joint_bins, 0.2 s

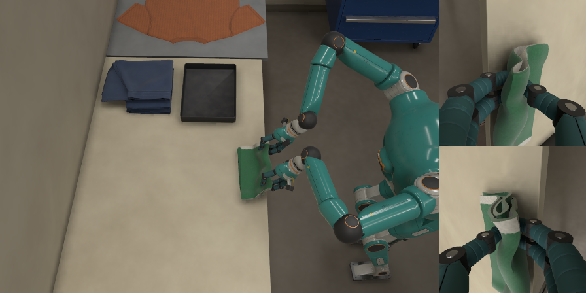R joints 147 51 -120 110 -112 55 100, 609 -81 57, 60 -1 -80, -80 -1 -60, 9, tips 0 -19 147, 12 7 148, -12 6 148. L joints 114 56 -77 110 56 -80 -97, 613 84 55, 60 0 -80, 80 -1 60, 7, tips 0 16 146, 12 -10 147, -12 -8 148. Torso joints 343. Base. Camera 791 1049 1651, 0 -58 -81, -100 0 0

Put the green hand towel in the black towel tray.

128 128 128 128 128 128 128 0 128 132 126 128 125 126 128 125 127 128 128 128 128 128 128 128 0 128 128 128 128 128 128 128 128 128 128 128 128 128
